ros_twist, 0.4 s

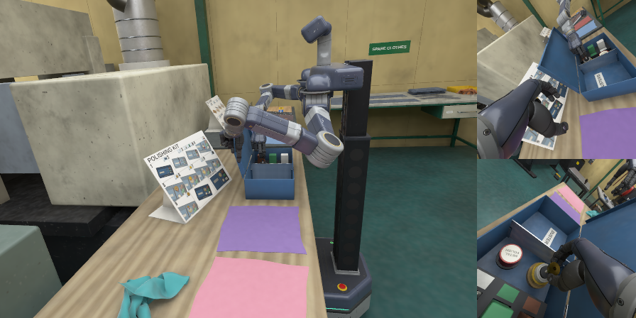R 327 12 115, 0 1 -100, -4 100 1, 22, tips 16 27 125, 24 64 125, 7 64 125, -10 43 56, -22 42 51. L 381 413 267, 6 -17 -98, -34 92 -18, 55, tips 15 -12 124, 24 -82 125, 6 -82 125, -10 -40 66, -21 -40 60. Base. Camera 193 1343 603, 18 -92 -35, -98 -17 -8

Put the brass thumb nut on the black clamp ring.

right_twist: {linear: {x: -0.001, y: 0.003, z: -0.022}, angular: {x: 0.00, y: 0.00, z: 0.00}}
right_gripper: {position: 0.007}
right_thumb: {thumb_x: 0.000, thumb_y: 0.000, thumb_z: 0.000}
right_index: {index_x: 0.000, index_y: 0.000, index_z: 0.000}
right_middle: {middle_x: 0.000, middle_y: 0.000, middle_z: 0.000}
right_ring: {ring_x: 0.000, ring_y: 0.000, ring_z: 0.000}
right_little: {little_x: 0.000, little_y: 0.000, little_z: 0.000}
left_twist: {linear: {x: 0.000, y: 0.000, z: 0.000}, angular: {x: 0.00, y: 0.00, z: 0.00}}
left_gripper: {position: 0.055}
left_thumb: {thumb_x: 0.000, thumb_y: 0.000, thumb_z: 0.000}
left_index: {index_x: 0.000, index_y: 0.000, index_z: 0.000}
left_middle: {middle_x: 0.000, middle_y: 0.000, middle_z: 0.000}
left_ring: {ring_x: 0.000, ring_y: 0.000, ring_z: 0.000}
left_little: {little_x: 0.000, little_y: 0.000, little_z: 0.000}
cmd_vel: {linear: {x: 0.000, y: 0.000}, angular: {z: 0.000}}
